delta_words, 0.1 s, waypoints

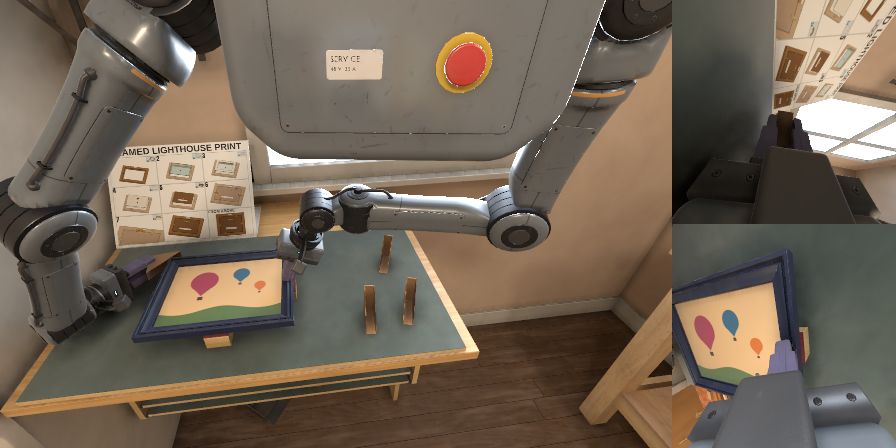R -125 519 573, -40 91 14, 91 38 17, 0. L -489 540 633, 41 8 91, 4 -100 7, 21. Base. Camera 598, -1 55 83, 100 2 0

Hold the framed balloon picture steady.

R down 3 tipaway 0 open 1 L right 8 up 4 tipaway 3 cw 2 tipright 1 close 4 B500500500
